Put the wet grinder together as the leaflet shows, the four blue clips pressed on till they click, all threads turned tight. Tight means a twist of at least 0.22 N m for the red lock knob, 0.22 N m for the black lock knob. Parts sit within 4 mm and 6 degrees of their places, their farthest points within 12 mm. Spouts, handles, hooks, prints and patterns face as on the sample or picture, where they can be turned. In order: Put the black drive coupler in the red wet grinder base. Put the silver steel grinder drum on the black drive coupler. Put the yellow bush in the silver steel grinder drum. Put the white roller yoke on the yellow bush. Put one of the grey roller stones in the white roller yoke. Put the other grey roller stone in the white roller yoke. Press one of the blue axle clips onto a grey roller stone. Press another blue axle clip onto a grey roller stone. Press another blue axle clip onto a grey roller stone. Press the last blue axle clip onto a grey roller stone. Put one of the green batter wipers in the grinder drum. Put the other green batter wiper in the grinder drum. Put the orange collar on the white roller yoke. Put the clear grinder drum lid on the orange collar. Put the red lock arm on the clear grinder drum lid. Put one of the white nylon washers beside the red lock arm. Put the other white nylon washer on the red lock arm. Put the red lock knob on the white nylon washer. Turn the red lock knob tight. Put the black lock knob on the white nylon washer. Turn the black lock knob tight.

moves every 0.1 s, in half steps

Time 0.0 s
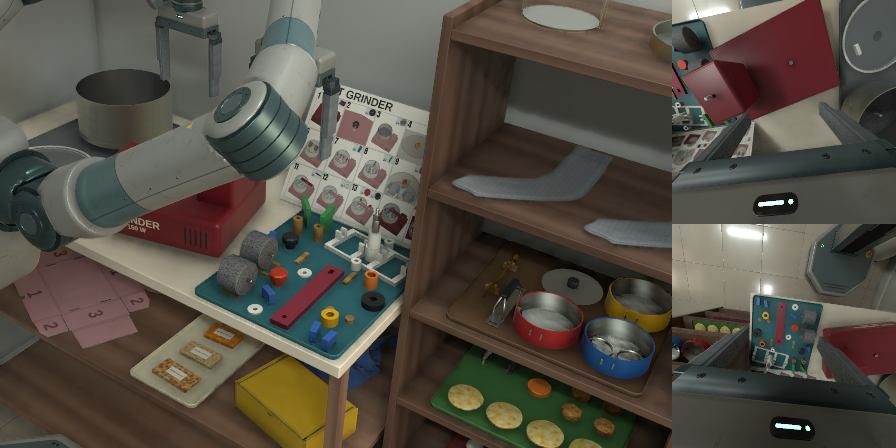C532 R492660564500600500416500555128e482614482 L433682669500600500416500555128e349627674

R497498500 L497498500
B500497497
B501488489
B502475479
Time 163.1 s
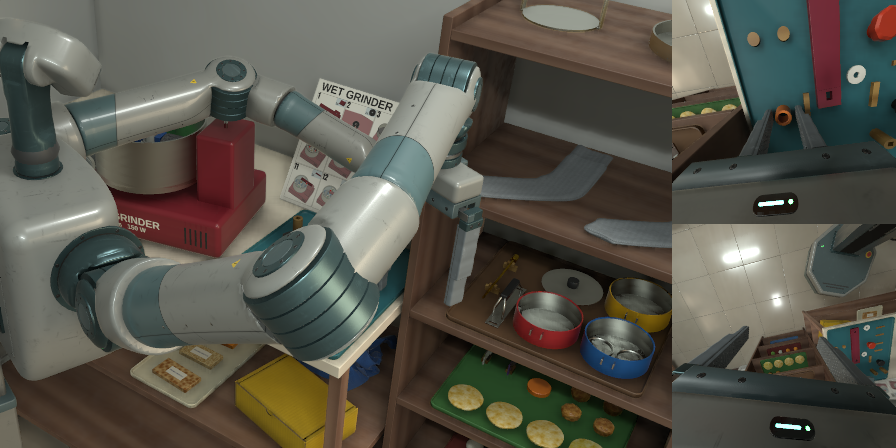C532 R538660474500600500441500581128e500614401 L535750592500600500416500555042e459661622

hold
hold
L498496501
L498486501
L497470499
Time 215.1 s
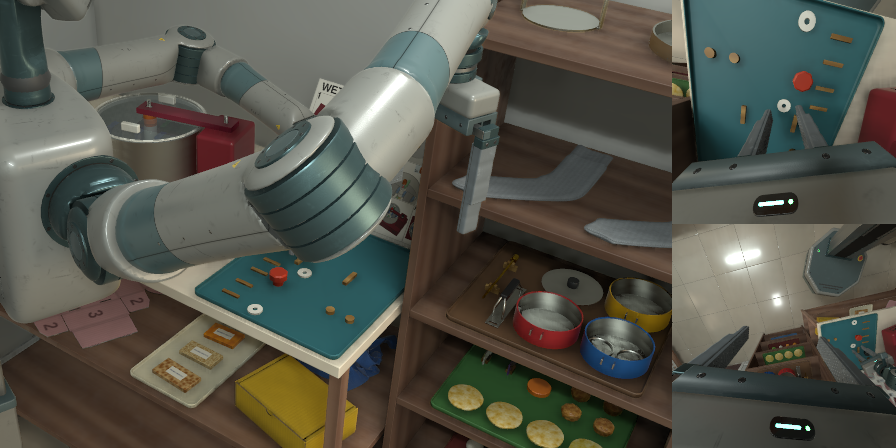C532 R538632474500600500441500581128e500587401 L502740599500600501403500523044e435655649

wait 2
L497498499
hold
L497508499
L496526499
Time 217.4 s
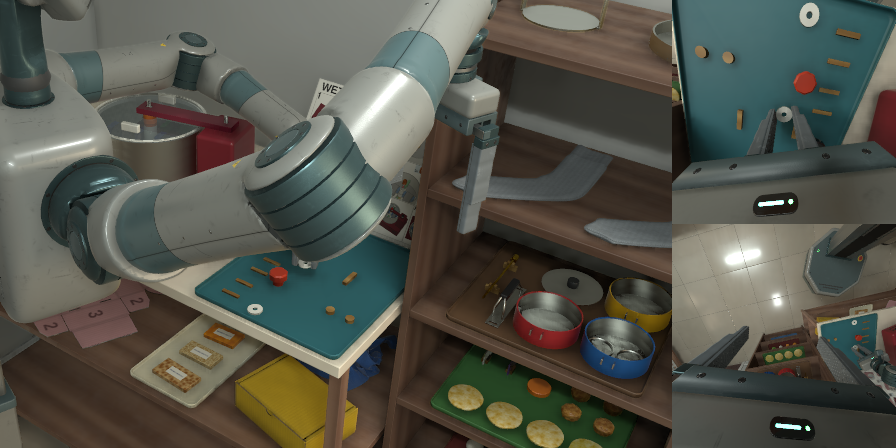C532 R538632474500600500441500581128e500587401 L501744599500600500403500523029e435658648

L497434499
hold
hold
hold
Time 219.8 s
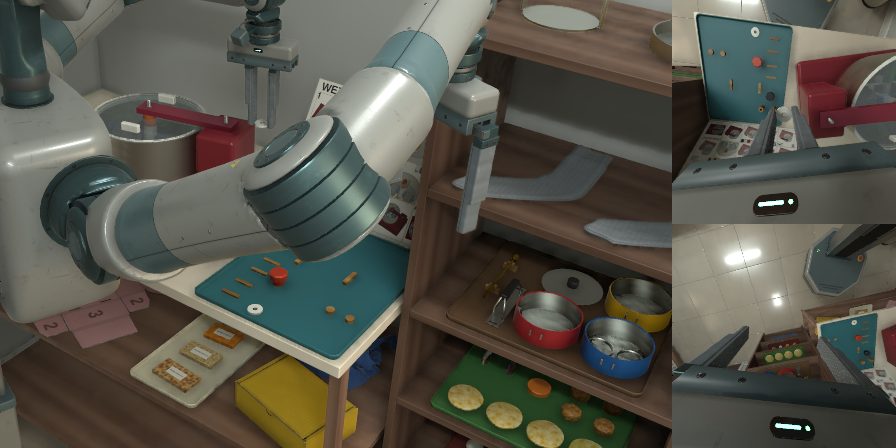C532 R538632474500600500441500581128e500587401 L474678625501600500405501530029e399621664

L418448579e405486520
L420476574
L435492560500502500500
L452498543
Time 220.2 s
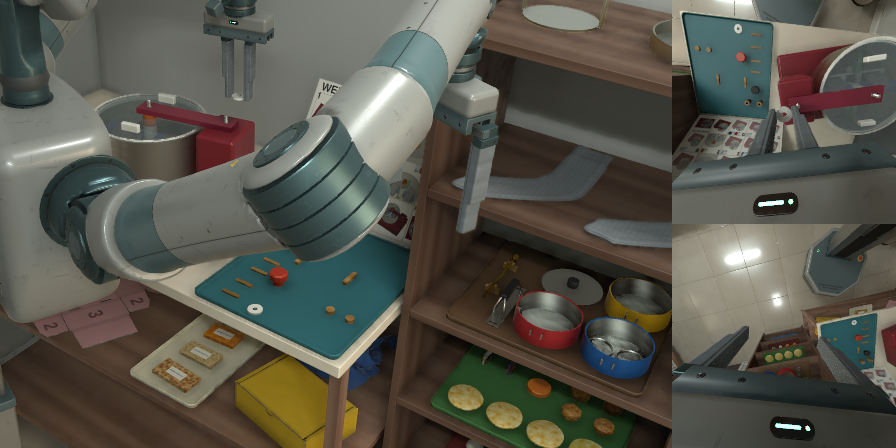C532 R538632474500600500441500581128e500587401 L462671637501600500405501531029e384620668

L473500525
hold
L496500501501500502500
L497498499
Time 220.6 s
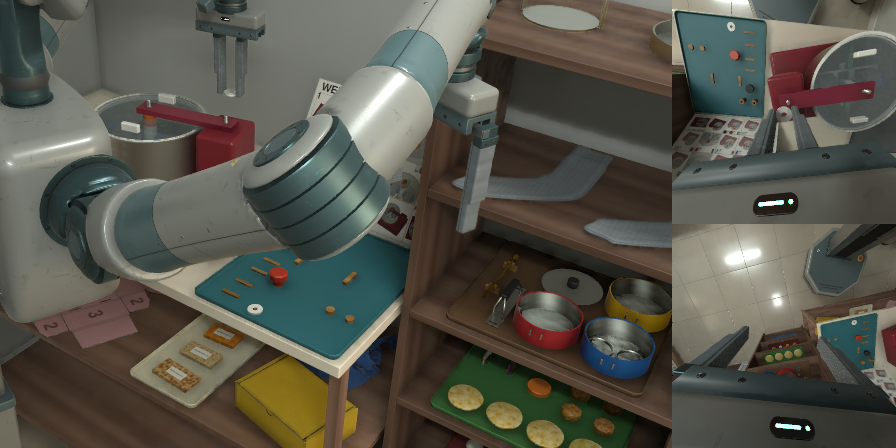C532 R538632474500600500441500581128e500587401 L459671640501600500405500532029e380621668

hold
hold
L487522500
L480546499
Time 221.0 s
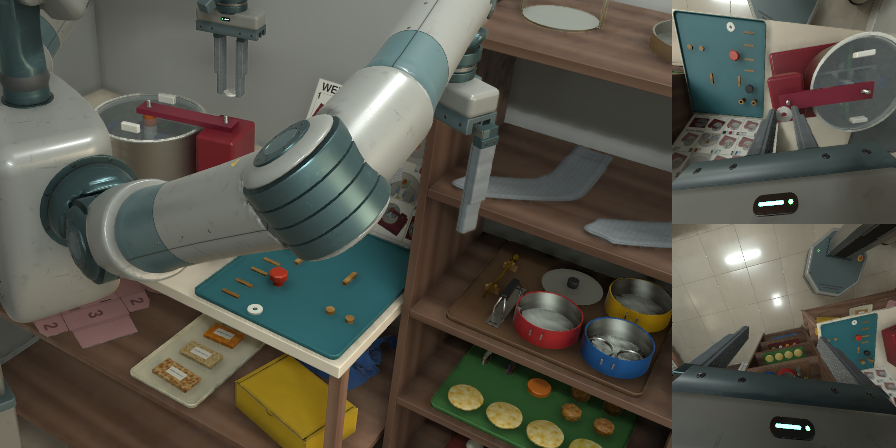C532 R538632474500600500441500581128e500587401 L459672640500600500405500532029e380622668

L478564499
L485562499
L491550499
L497536497
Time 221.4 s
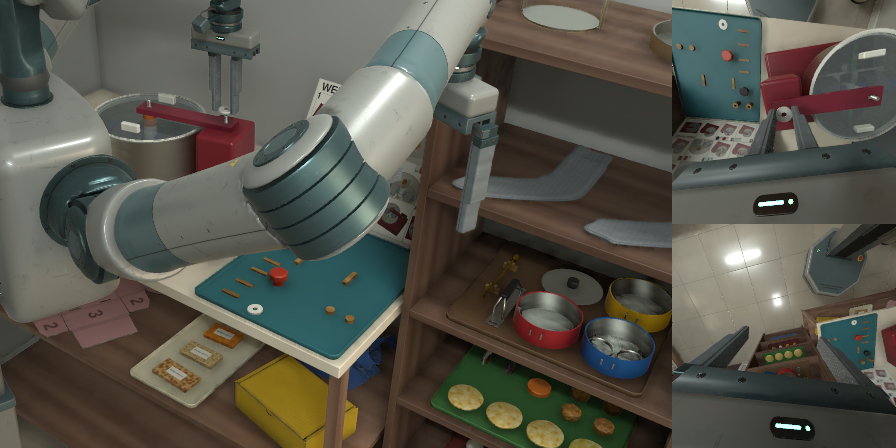C532 R538632474500600500441500581128e500587401 L456682640500600500405500532029e377627670

L499528498
L497522499
L497518499
L498514501
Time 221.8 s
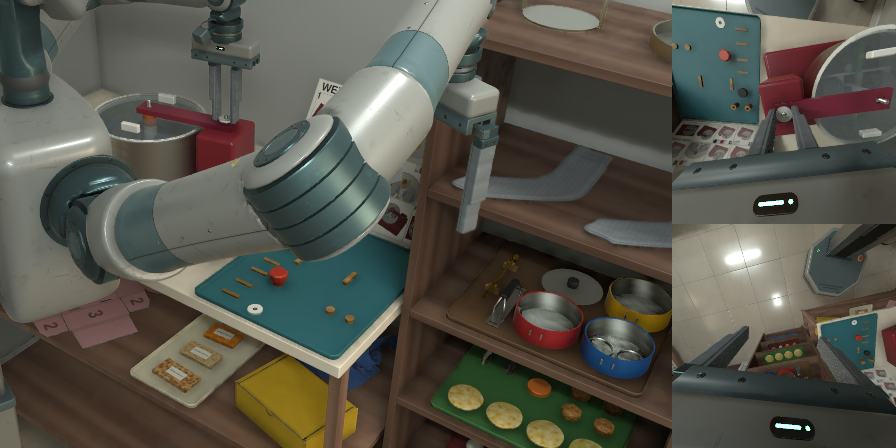C532 R538632474500600500441500581128e500587401 L456686640500600500405500532029e377629670

Le500498500
hold
L497500499
hold
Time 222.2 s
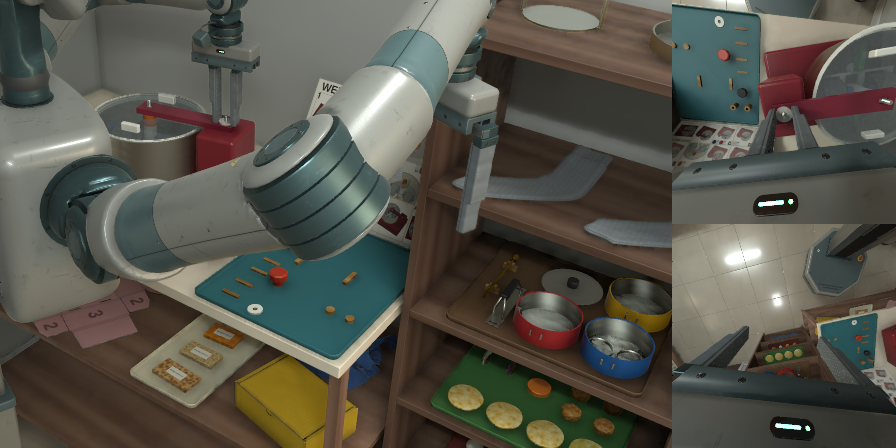C532 R538632474500600500441500581128e500587401 L456688640500600500405500532029e377629670

hold
hold
L497498499500500500510
L498498501
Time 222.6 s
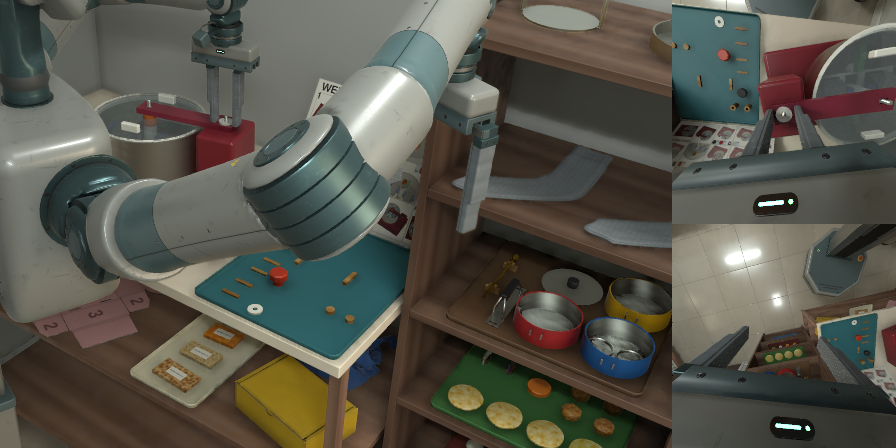C532 R538632474500600500441500581128e500587401 L456688640500600500405500532039e377629670

hold
hold
L500478494500502500500
L501438485
L507402466500504500500
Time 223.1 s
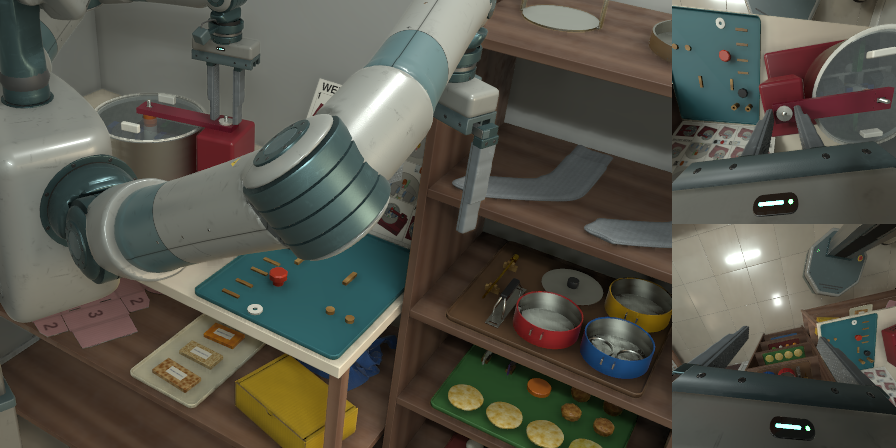C532 R538632474500600500441500581128e500587401 L456685640500600500405500533039e378628670

L514386444500506500500
L520396420500508500500e558434477
L527418399500508500500e571436472
L531460387500508500505e579450471
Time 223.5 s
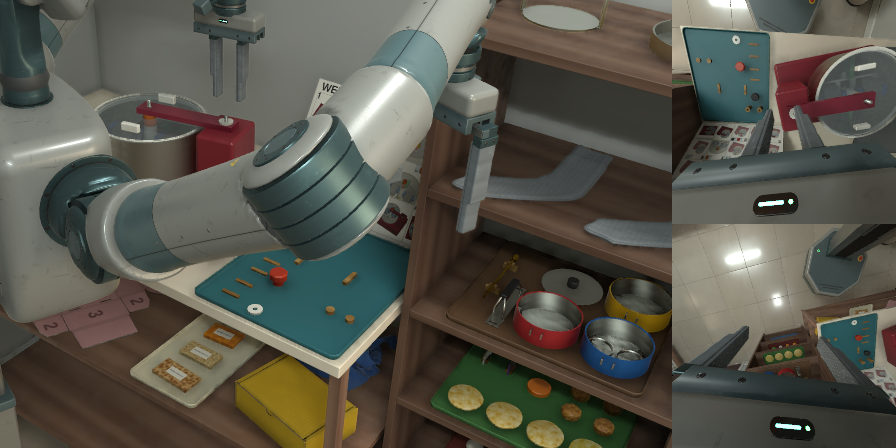C532 R538632474500600500441500581128e500587401 L460667629500600500407500536039e386617667

L532512384500508500500
L531560391500508500500
L526592401498508501500
L523606411497510499500
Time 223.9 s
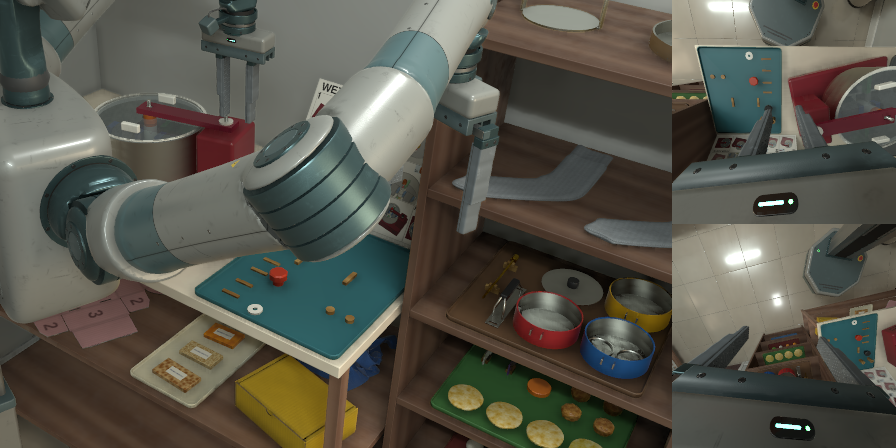C532 R538632474500600500441500581128e500587401 L465673610500600501408499540044e400616663

L519614419497510499500
L519616423499510498500e577554483
L519618423499508498500e579556478
L519618423499508498500e578562476
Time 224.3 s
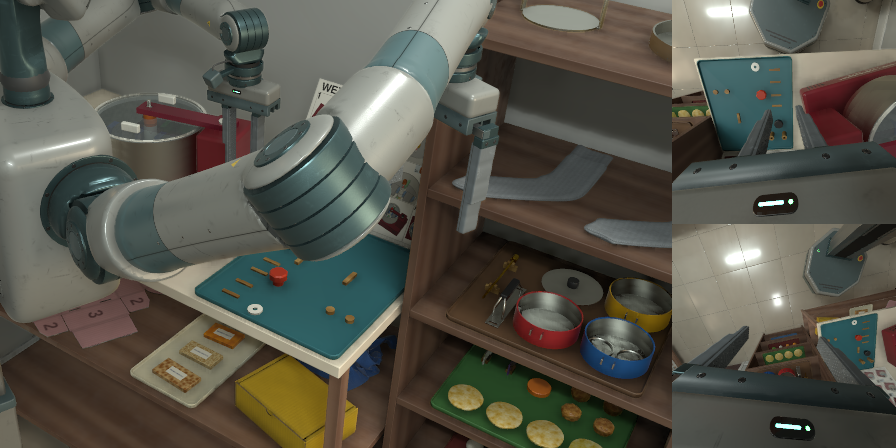C532 R538632474500600500441500581128e500587401 L469693597500600501411499545044e413624660

L520618425497508499500e579572471
L520620425497508499500e581576464
L520620427500508500500
L520618425499508498500
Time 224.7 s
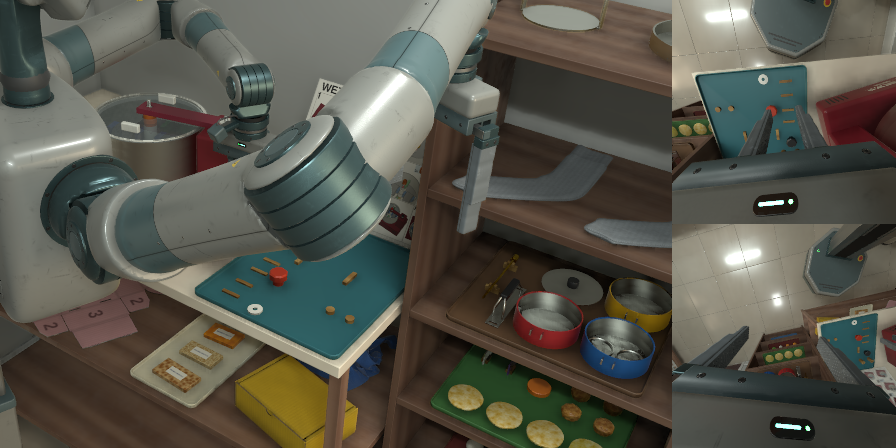C532 R538632474500600500441500581128e500587401 L473713584500600500413499549044e427636654

L520618425499508498500
L517612430499508498500
L515602437499508498500
L513582448
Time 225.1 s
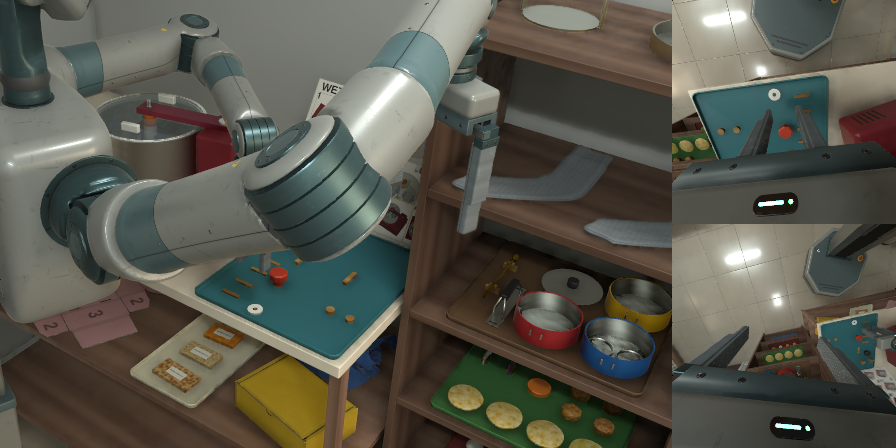C532 R538632474500600500441500581128e500587401 L477732572500600501415500553044e438650646

L509562461499504498500
L506538475
hold
hold
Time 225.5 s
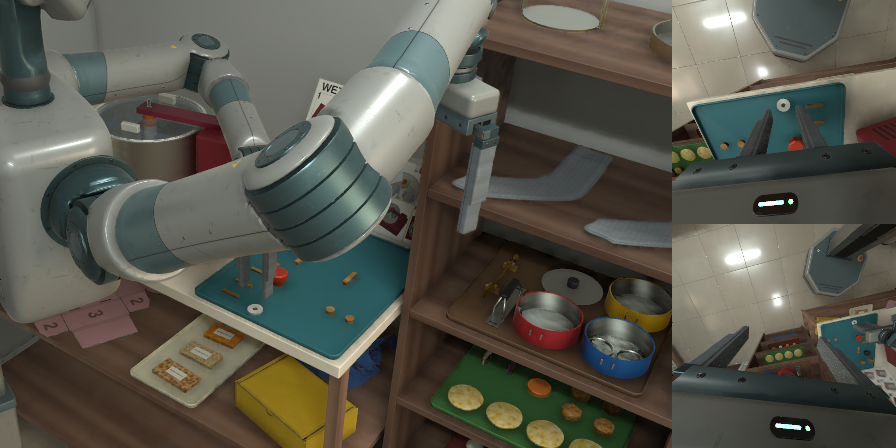C532 R538632474500600500441500581128e500587401 L478740567500600500416500555044e442656642

hold
hold
L497518499
L497538497e502522495
L495554498
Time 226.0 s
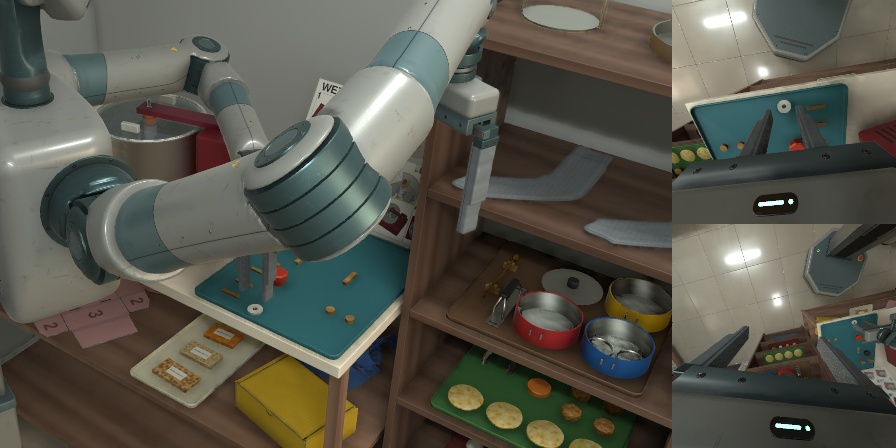C532 R538632474500600500441500581128e500587401 L478743567500600500416500555044e442658642

L497554499
L496544501
L497532499
hold
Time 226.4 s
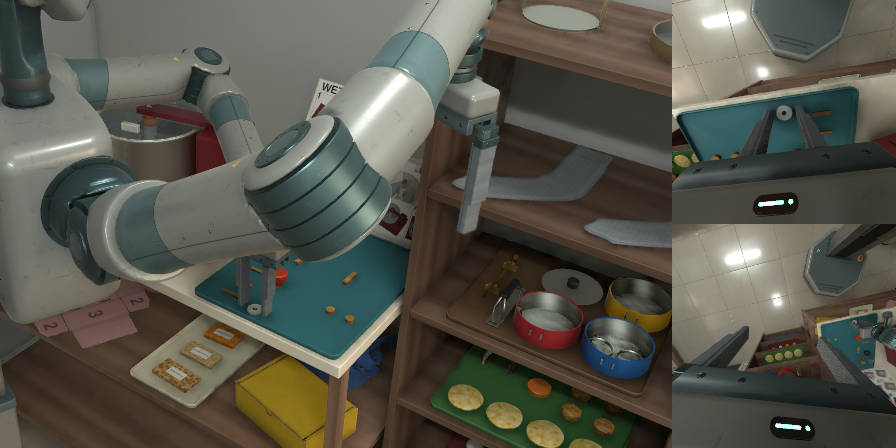C532 R538632474500600500441500581128e500587401 L478751567500600500416500555044e442663641

L498508501
hold
L496500501500500500470
hold
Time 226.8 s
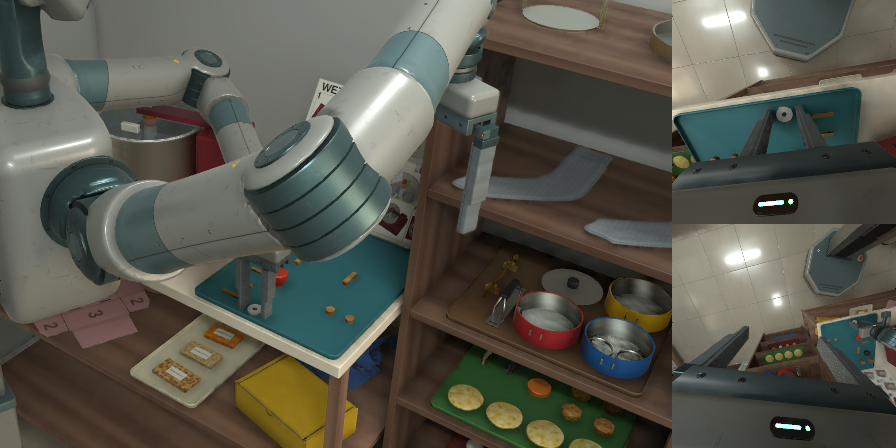C532 R538632474500600500441500581128e500587401 L478752567500600500416500555042e442664641

hold
hold
L498496501
L498486501
L498468501
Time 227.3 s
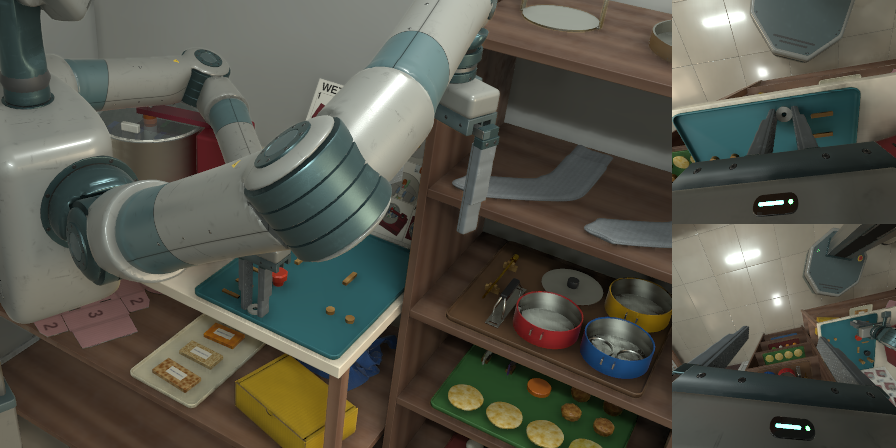C532 R538632474500600500441500581128e500587401 L478752567500600500416500555029e442664641

L498434501
L497408499
L497420499
hold
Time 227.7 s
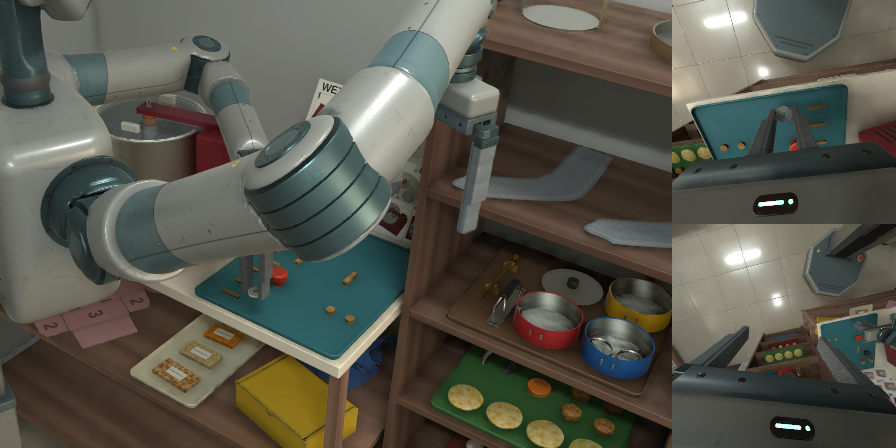C532 R538632474500600500441500581128e500587401 L478740567501600500416500555029e443656642

hold
L498496501
hold
hold
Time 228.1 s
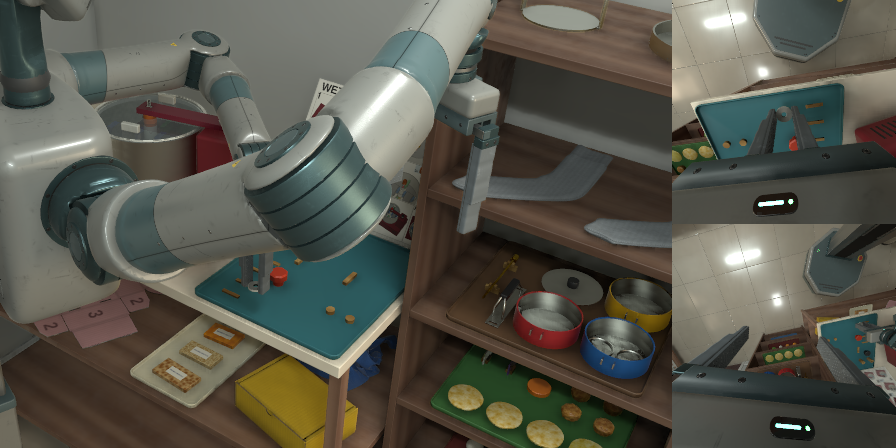C532 R538632474500600500441500581128e500587401 L478738567500600500416500555029e443655642

L478466527500502500500
L458434556
Re503500501 L442406581500504500500e419426570
L436398587e408422569
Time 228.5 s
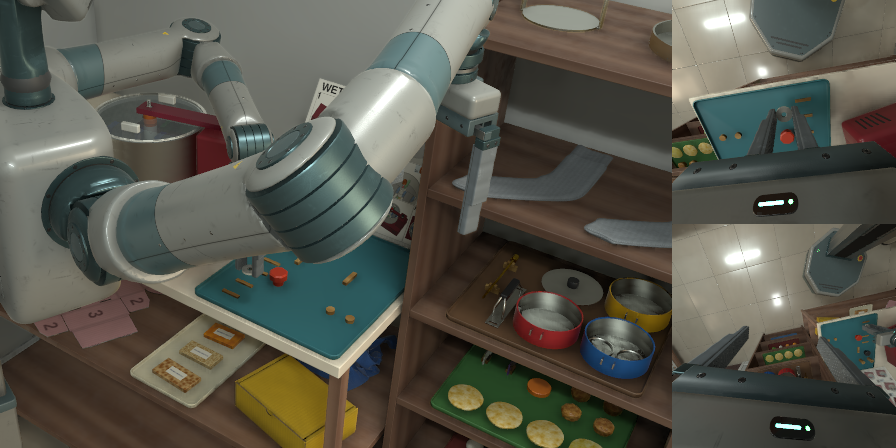C532 R538633474500600500441500581128e500587401 L473730573501600500417500555029e436649649

L436398587e402424565
L438398586501502502500e395430562
L438398586501504502500e388430555
L438398586e384432549
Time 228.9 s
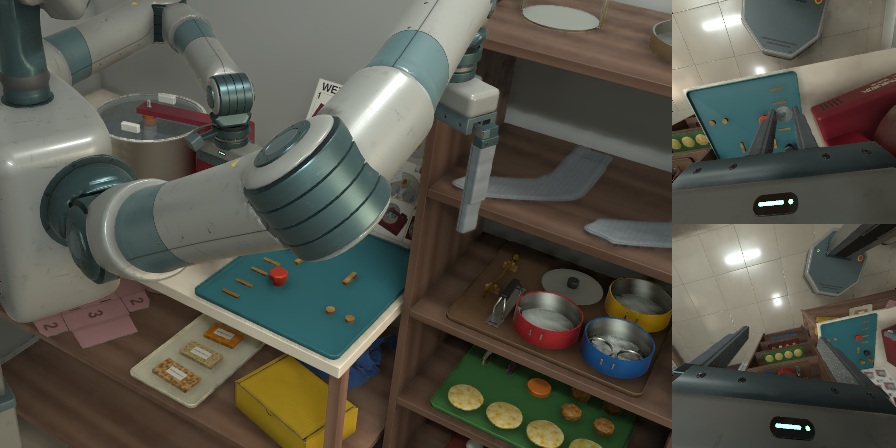C532 R538632474500600500441500581128e500587401 L463713588501600500418500557029e418636659

L438398586
L438398586500502500500
L436398587501504502500
L436400587
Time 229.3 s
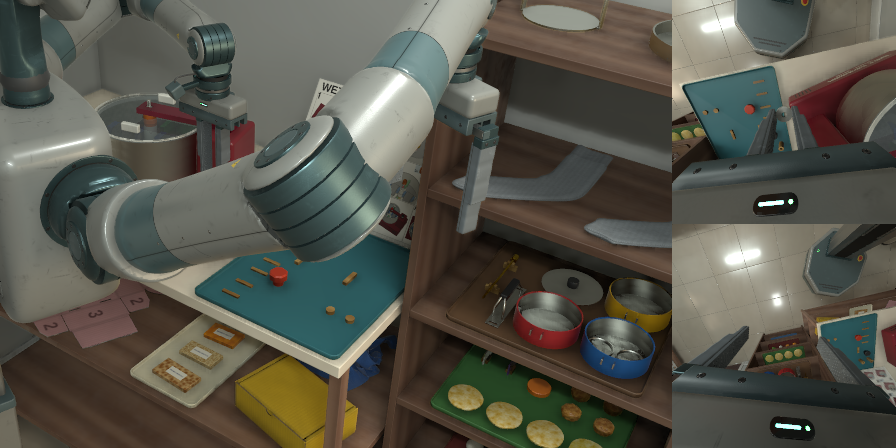C532 R538632474500600500441500581128e500587401 L453696602501600500419501558029e397627666

L436400587501504502500
L435404590e377474513
L433408592500504500500e377480506
L431418597e378492504
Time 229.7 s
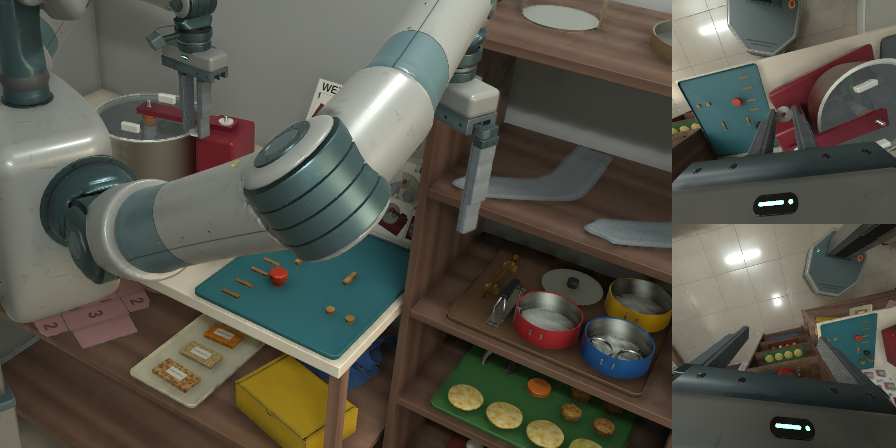C532 R538632474500600500441500581128e500587401 L443680617501600500420501560029e376622669

L425434604e379504499
L421454612501502502500e380516497
L418474615
L417488617503504501500
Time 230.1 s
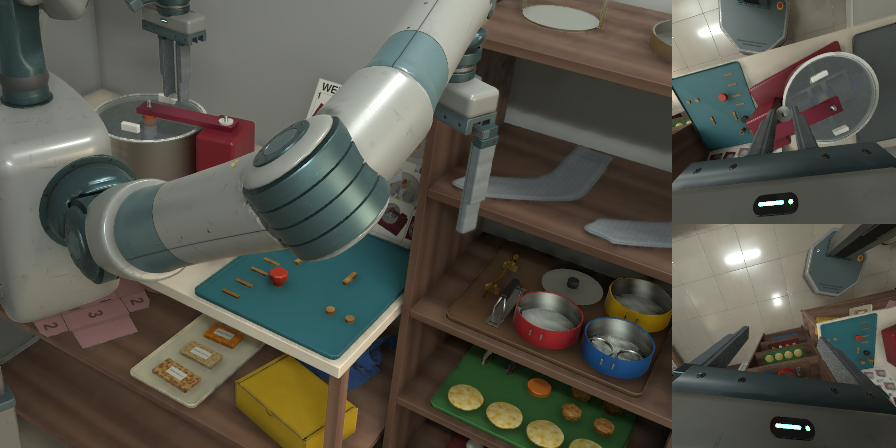C532 R538632474500600500441500581128e500587401 L431671635500600499421501561029e355624669

L423496609
L430500595
L448500572
L463500552
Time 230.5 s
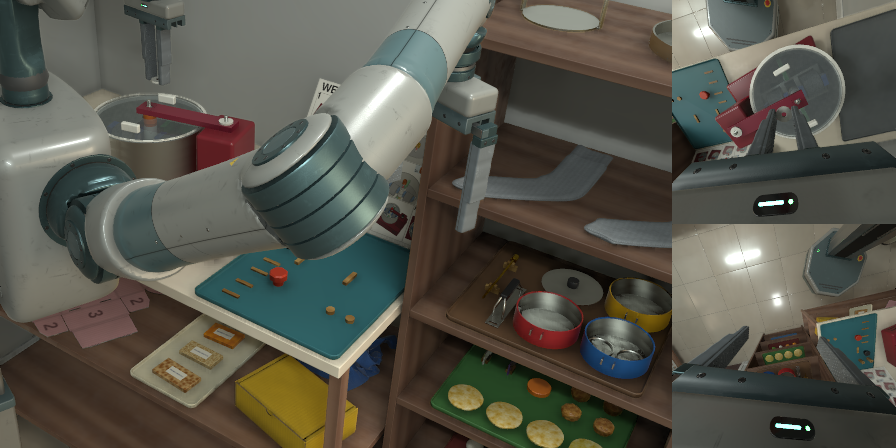C532 R537632474500600500441500581128e500587401 L419671652501600499422501562029e340630666

L481500528
hold
L496498501500502500500
hold
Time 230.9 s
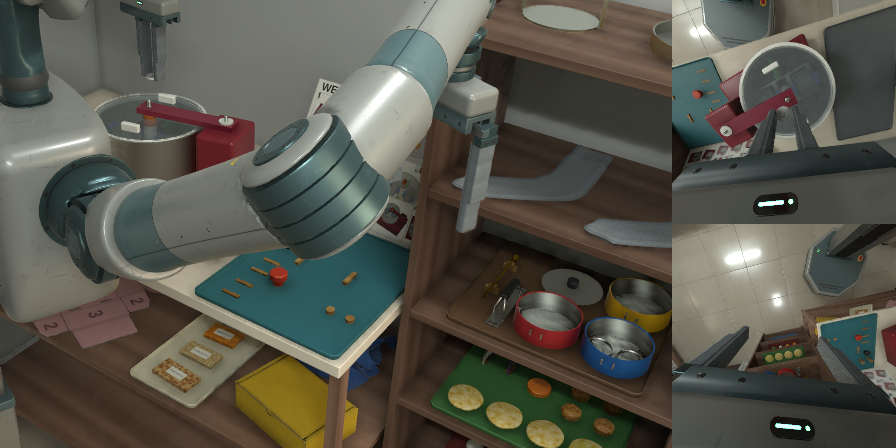C532 R538632474500600500441500581128e500587401 L417671655500600500422500562029e337632666

hold
hold
L488522496
L479546495
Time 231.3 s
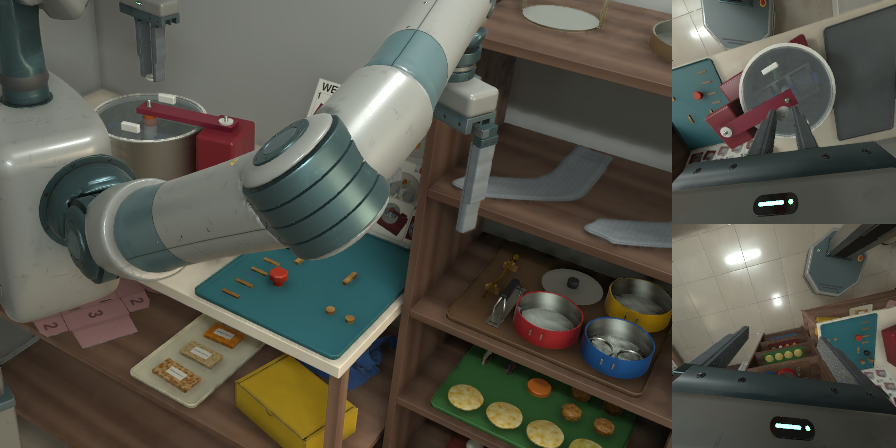C532 R538632474500600500441500581128e500587401 L416673655500600500422500563029e337632666

L476564494
L482564496
L490550497
L496538499
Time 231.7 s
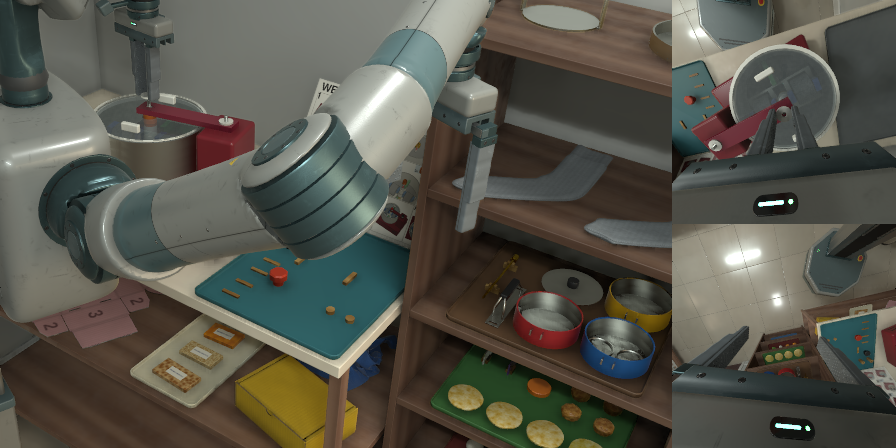C532 R537632474500600500441500581128e500587401 L413683655500600500422500563029e332636665

L499526498
L499524498
L499518498
L497514499
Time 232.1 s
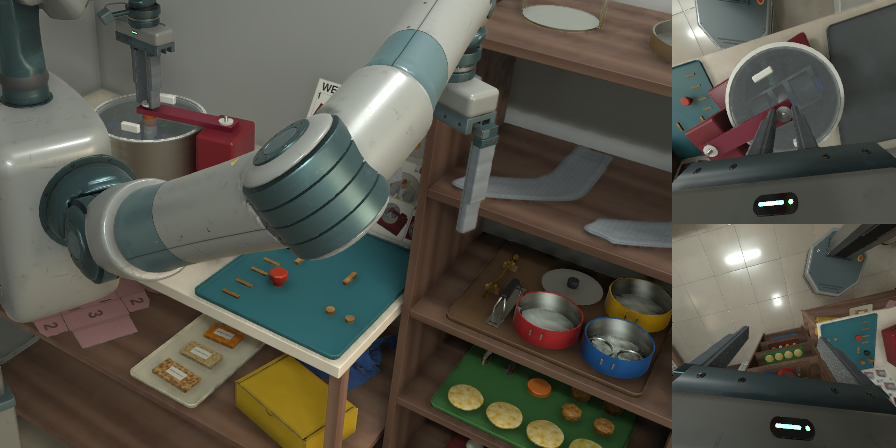C532 R538632474500600500441500581128e500587401 L414687655500600500422500563029e331638664

hold
hold
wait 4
L501498497
hold
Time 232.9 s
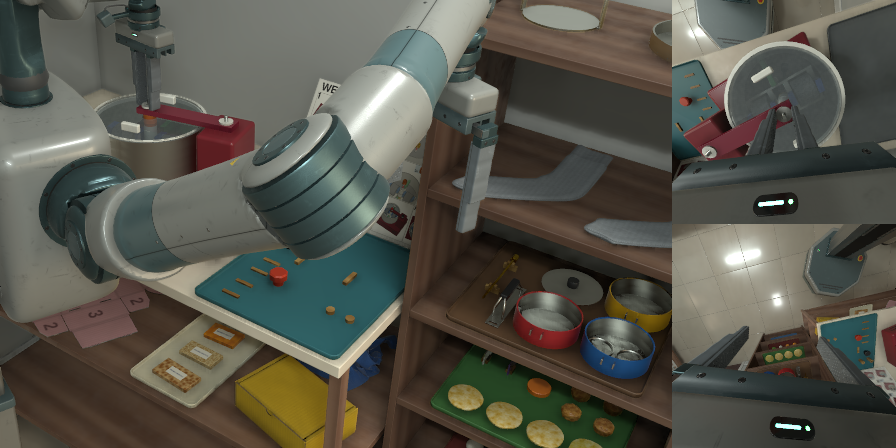C532 R538632474500600500441500581128e500587401 L414688655500600500422500563029e331638664

hold
hold
L499498496500500500511
hold
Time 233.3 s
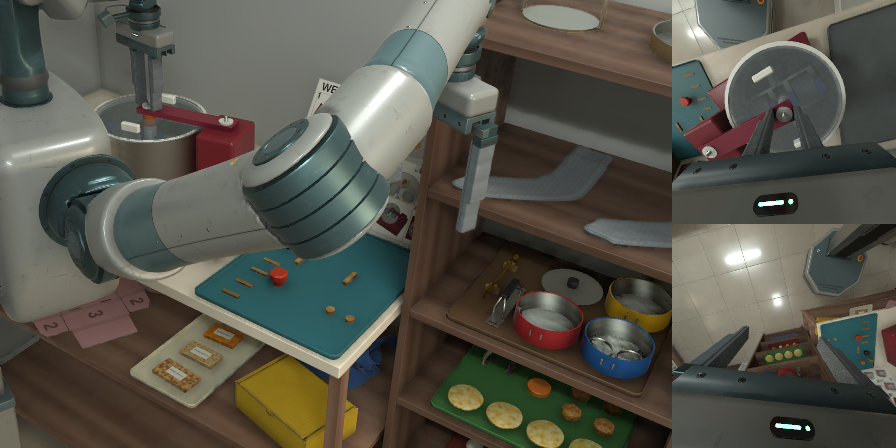C532 R538632474500600500441500581128e500587401 L414688655500600500422500563040e331638665

L499498498
hold
L501492497500498500500
L507462491500494500500e518478504
L518428481500488500500
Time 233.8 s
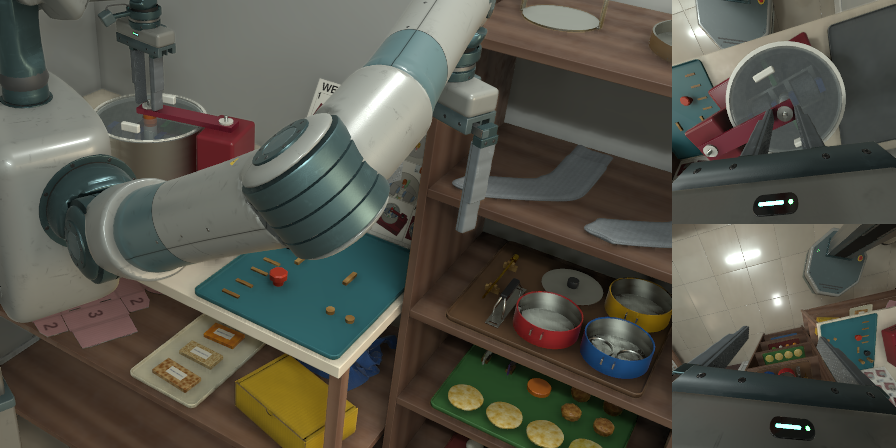C532 R538632474500600500441500581128e500587401 L414686654500600500422500562040e332637665

L543410459500478500500
L564414441500470500500
L578438427500464500500
L582462426500460500510e609448514
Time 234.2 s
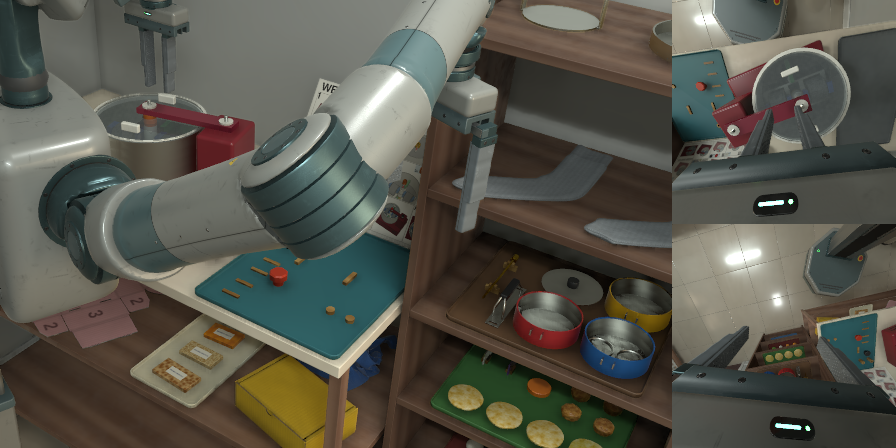C532 R538632474500600500441500581128e500587401 L423673646500600500413500550040e344629667

L585480422500456500500e608450510
L586488420500454500500e612450504
L593494415499454498500e621454499
L597500409499452498500e629454492
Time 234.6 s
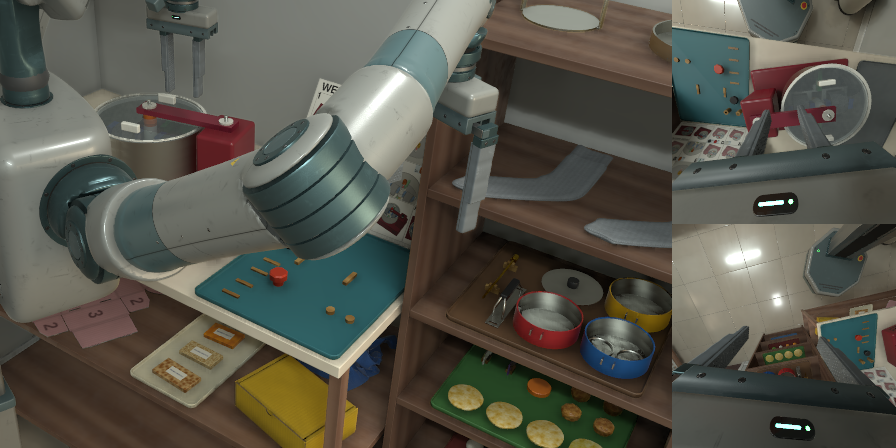C532 R538632474500600500441500581128e500587401 L438670634500600501403500526050e363621669

L599510409499452498500
L598522411499452498500
L591536418499452498500
L585550422497452499500
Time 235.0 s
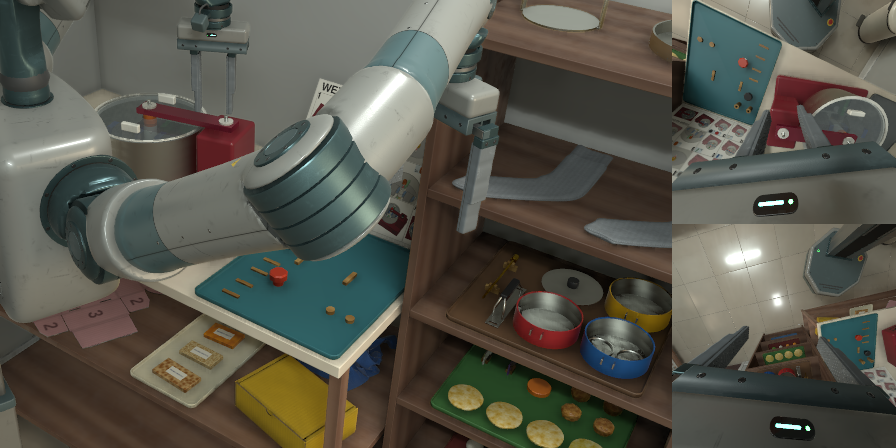C532 R538632474500600500441500581128e500587401 L454673619500600501400500499050e385615666

L577566430499450498500e607506478
L572580434499450498500e604512475
L564596441499452498500e594526479
L557606447499452498500e587540481
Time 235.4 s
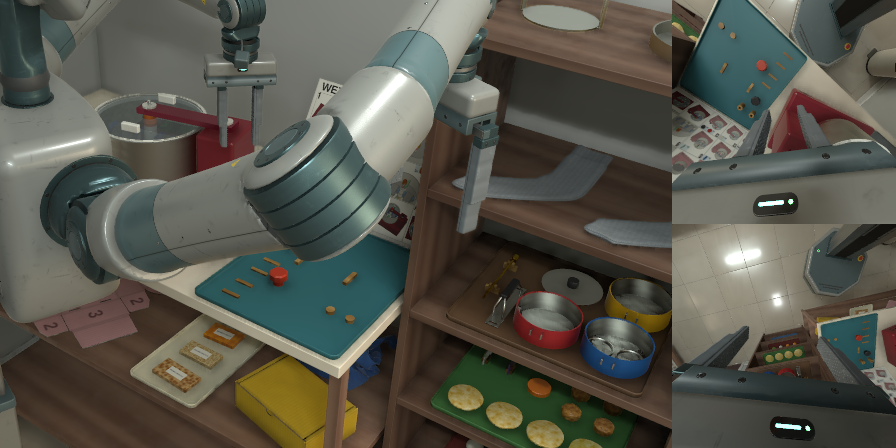C532 R538632474500600500441500581128e500587401 L467686608499600501404500471050e403616662

L551618454499454498500e582552481
L548622457499454498500
L546624458499454498500
L546624456499452498500
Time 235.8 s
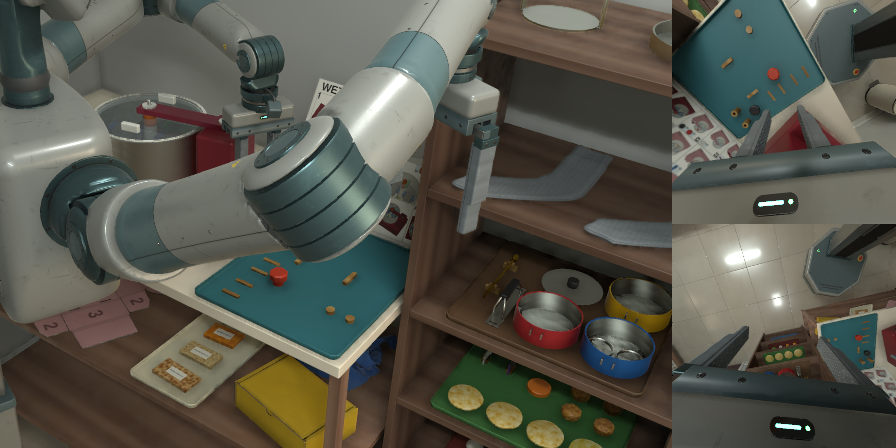C532 R538632474500600500441500581128e500587401 L476706600499600500416499446050e416625658

L546626456499454498500
L546622458499454498500
L541614462501458497500e561568469
L535598468501462497500
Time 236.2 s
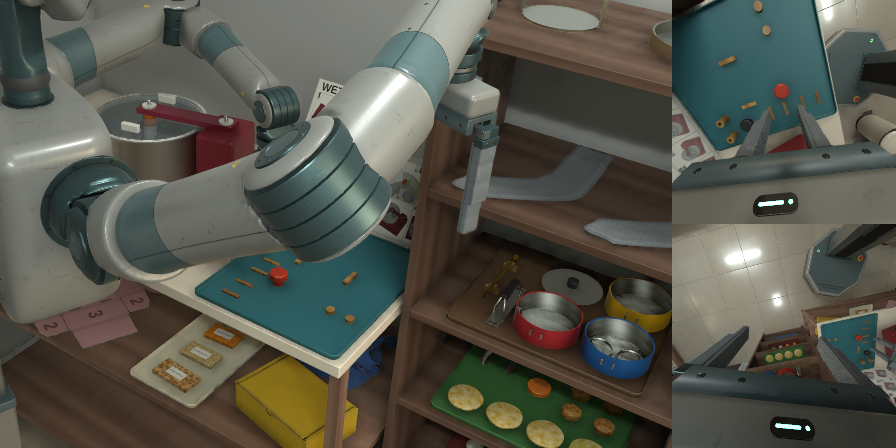C532 R538632474500600500441500581128e500587401 L484726593499600500433499426050e429638653

L526576473501472497500
L517552481499480498500
L509528490
L503512497
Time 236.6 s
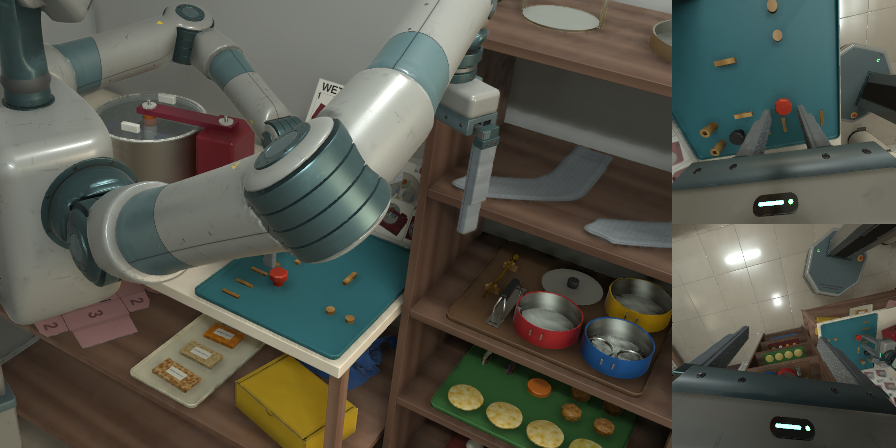C532 R538632474500600500441500581128e500587401 L488737589499600500443500418050e434645650

hold
hold
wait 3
L496498501
L495498504
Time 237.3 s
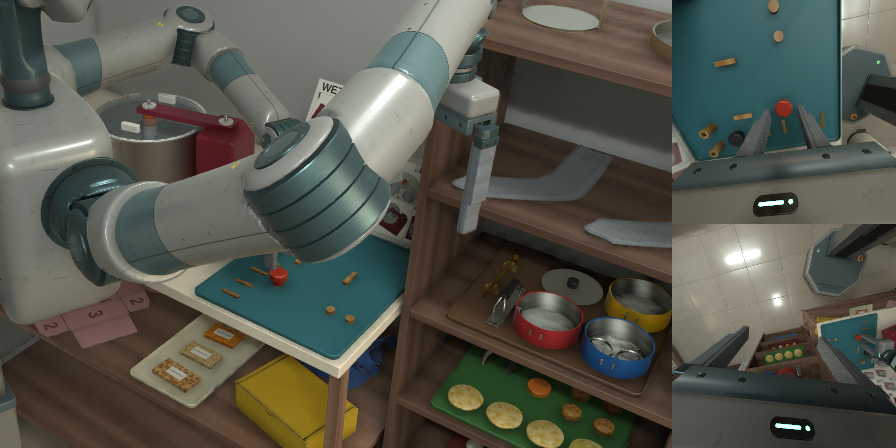C532 R538632474500600500441500581128e500587401 L488738589500600500444500417050e434645650

hold
L496498501
hold
hold
L498512501500512500500
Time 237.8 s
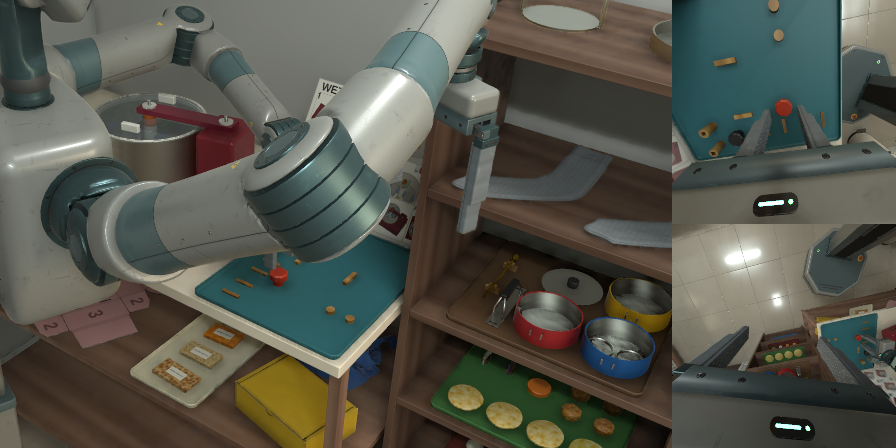C532 R538632474500600500441500581128e500587401 L488738589500600500444500417050e434645650

L497530503500522500500
L497550503500524500500
L496558501
L497550499
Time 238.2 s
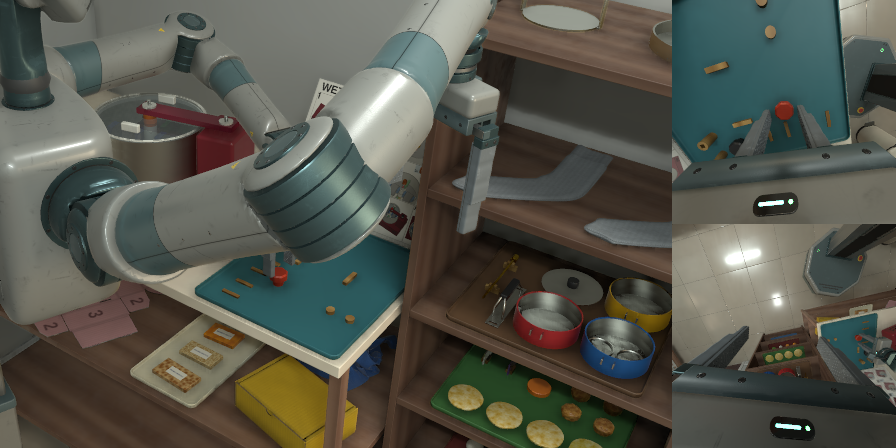C532 R538632474500600500441500581128e500587401 L488744590500600500435500424050e434649650

L497534499
L498516501
hold
hold
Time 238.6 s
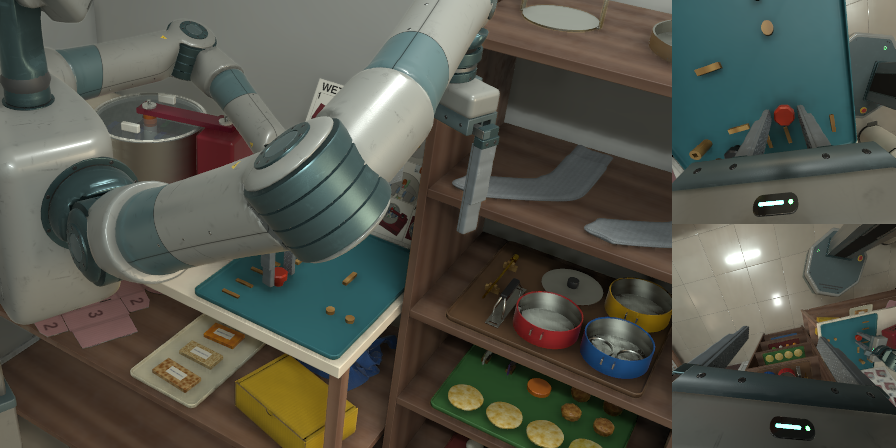C532 R538632474500600500441500581128e500587401 L488749590500600500434500425050e435653649

L498498501500500500470
hold
hold
hold
